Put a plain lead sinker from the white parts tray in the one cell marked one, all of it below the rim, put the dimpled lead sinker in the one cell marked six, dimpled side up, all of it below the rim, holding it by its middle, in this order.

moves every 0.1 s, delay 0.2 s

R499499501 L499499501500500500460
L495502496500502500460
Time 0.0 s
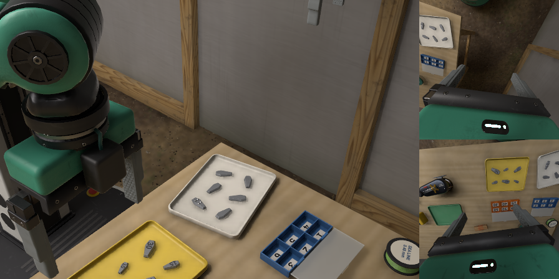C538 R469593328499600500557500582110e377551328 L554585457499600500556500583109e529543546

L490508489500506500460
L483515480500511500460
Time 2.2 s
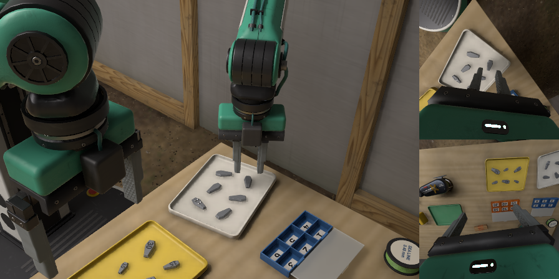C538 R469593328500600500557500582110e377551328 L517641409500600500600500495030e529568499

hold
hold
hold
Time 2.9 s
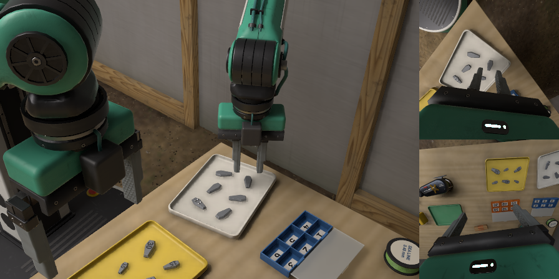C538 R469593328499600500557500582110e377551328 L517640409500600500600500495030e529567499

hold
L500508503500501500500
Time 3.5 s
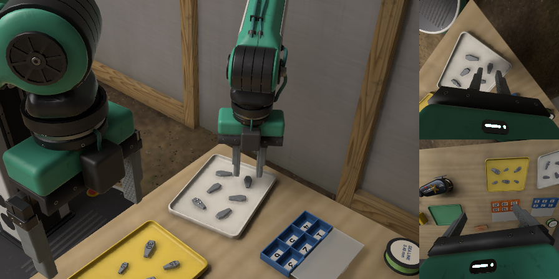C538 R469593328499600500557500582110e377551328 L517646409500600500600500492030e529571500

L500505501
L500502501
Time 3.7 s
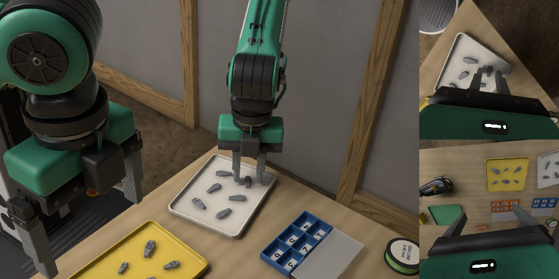C538 R469593328499600500557500582110e377551328 L517648410500600500600500491030e529572500

hold
L500499501500500500481
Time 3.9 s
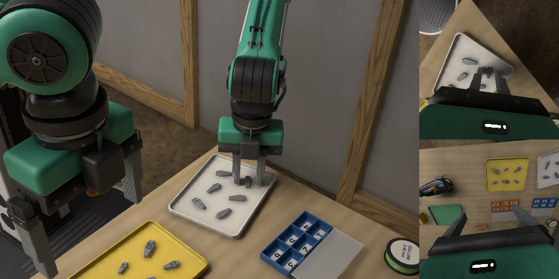C538 R469593328499600500557500582110e377551328 L517649410500600500600500491030e529572500

hold
L499499501
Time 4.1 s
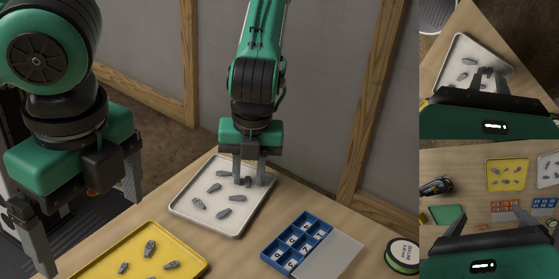C538 R469593328499600500557500582110e377551328 L517649410500600500600500491022e529572500

hold
hold
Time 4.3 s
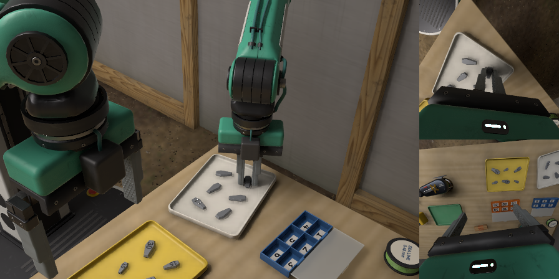C538 R469593328499600500557500582110e377551328 L517649409500600500600500491015e529572499

hold
L500493501
L501486500499501500500
L508481492499507500500e498490492
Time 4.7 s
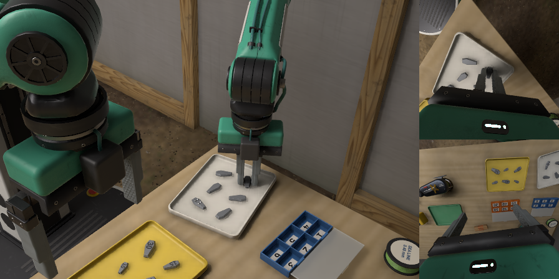C538 R469593328499600500557500582110e377551328 L517648409500600500600500491015e529572499

L516481483500513500500
L525483472500518500500
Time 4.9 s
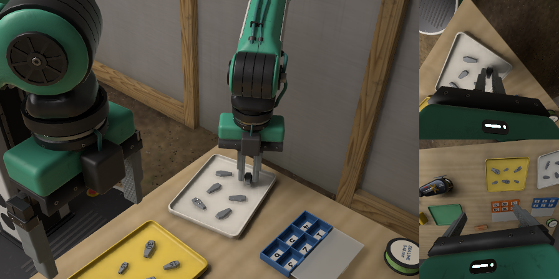C538 R469593328499600500557500582110e377551328 L519645408500600500599500487015e529570499

L530488466500520499500
L533491462500522499500
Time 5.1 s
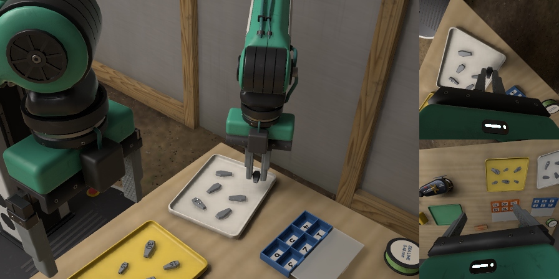C538 R469593328499600500557500582110e377551328 L524641403499600500597501475015e527569494

L533494463500522499500
L531497464499521499500
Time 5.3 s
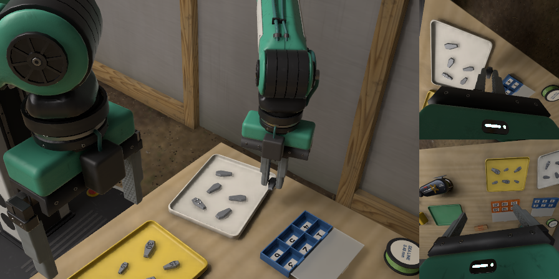C538 R469593328499600500557500582110e377551328 L531639394499600500592501460015e524570486

L529500468499519499500
L523504475499516499500
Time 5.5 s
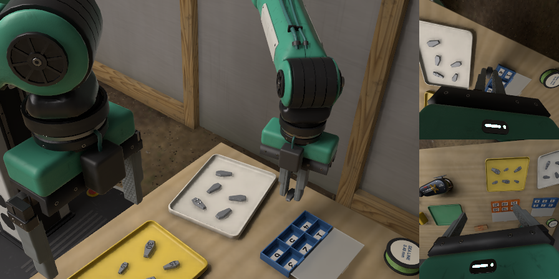C538 R469593328499600500557500582110e377551328 L538639386499600500584501446015e519571477

L516506483499511499500
L508505492500506498500
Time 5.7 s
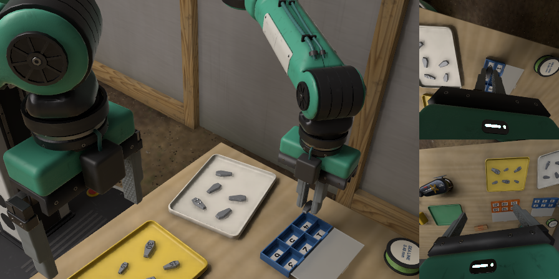C538 R469593328499600500557500582110e377551328 L543640380499600500577501436015e513573469

hold
L500499502
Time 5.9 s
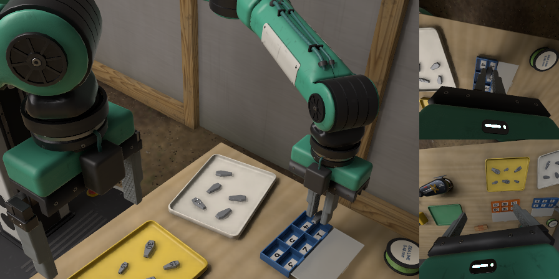C538 R469593328499600500557500582110e377551328 L545641378499600500574501432015e509574464

L500498502499500500500
hold
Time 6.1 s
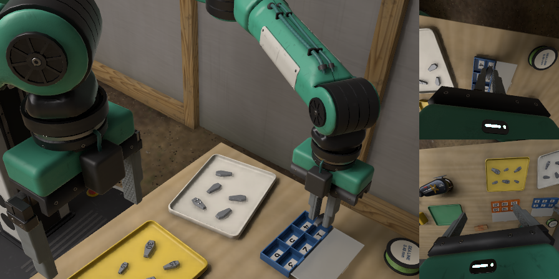C538 R469593328499600500557500582110e377551328 L545641378500600500573500432015e509574464

L499501502
L499508503
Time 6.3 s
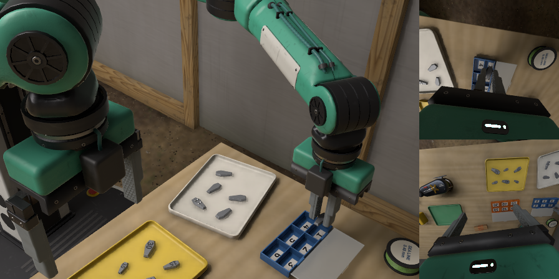C538 R469593328499600500557500582110e377551328 L545641378500600500573500432015e509574464

L499515503
L499513503
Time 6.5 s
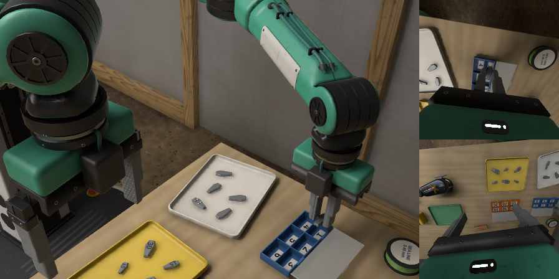C538 R469593328499600500557500582110e377551328 L545643378500600500573500432015e509575464

L499507502500500500510
L499501502500500500507
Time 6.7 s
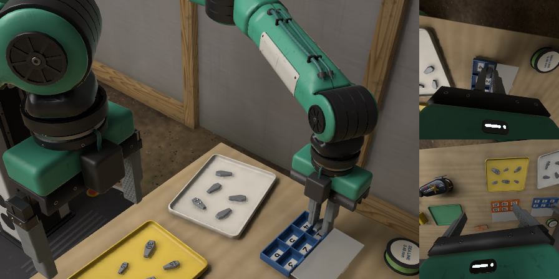C538 R469593328499600500557500582110e377551328 L545646378500600500573500432019e509577464

hold
hold
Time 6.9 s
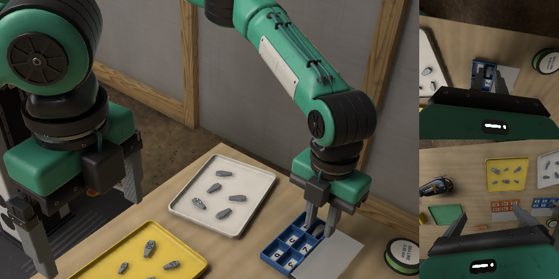C538 R469593328499600500557500582110e377551328 L545647378500600500573500432022e508577463

hold
hold
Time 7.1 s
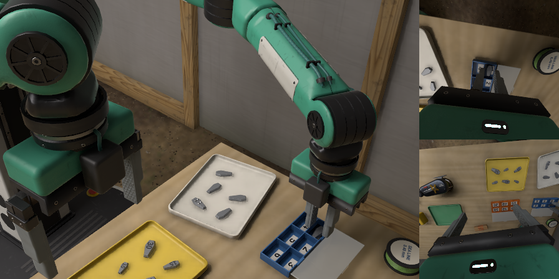C538 R469593328499600500557500582110e377551328 L545647378500600500573500432022e508577464

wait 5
L499493503500500500508
L497487503500498500500e501491501
L487483506500489500500
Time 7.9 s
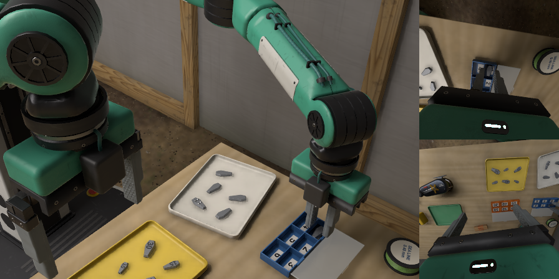C538 R469593328499600500557500582110e377551328 L545646378500600500573500432030e509577464

L474483510500478500500
L462485514499469500500
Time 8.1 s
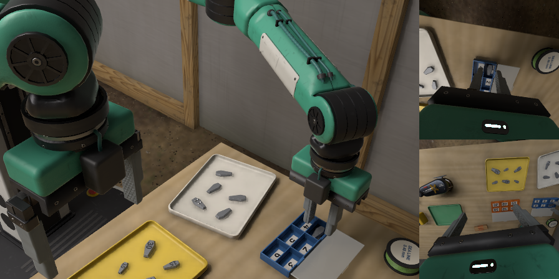C538 R469593328499600500557500582110e377552328 L544644379500600500575500434030e511574466

L454489517499463501500
L450492518500461501500e513491520
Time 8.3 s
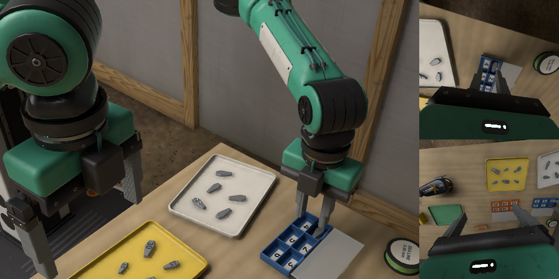C538 R469593328500600501557500582110e377552328 L538641381500600500586500449030e516571472

L450495517500460501500e509492515
L449498517500461501500e506494509
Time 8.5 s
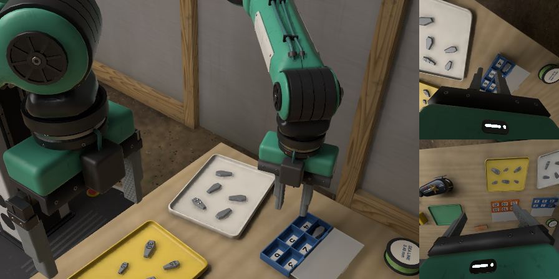C538 R469593328499600500557500582110e377551328 L528639384500600499597499475030e519569477

L450500517500461501500e505496508
L453501517500463501500
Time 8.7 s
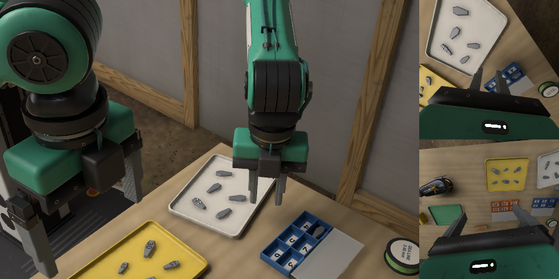C538 R469593328500600501557500582110e377551328 L518638387501600500600499503030e521567480

L457503515500466501500
L465504512500473501500
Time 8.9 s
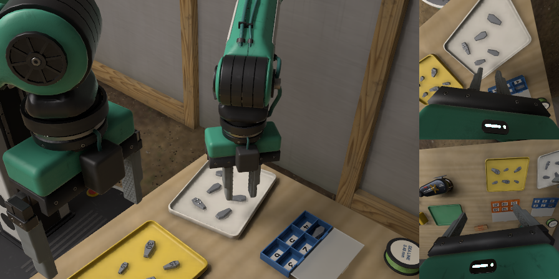C538 R469593328499600501557500582110e377552328 L508638390501600500595499530030e522566482

L475505509500480501500
L487504505500489501500
